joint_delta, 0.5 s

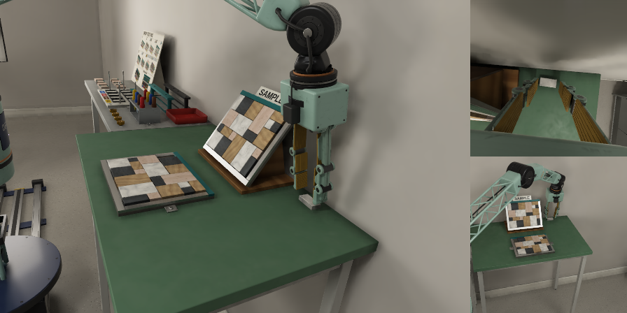R joints 48 67 48 9 58 -50, 796 -796 52, 18 -1 -98, -5 -100 0, 60. Torso joints 164. Base. Camera 309 -1283 384, 46 80 -38, 88 -47 8

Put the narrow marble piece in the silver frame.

R500497509510485495500 B500500500
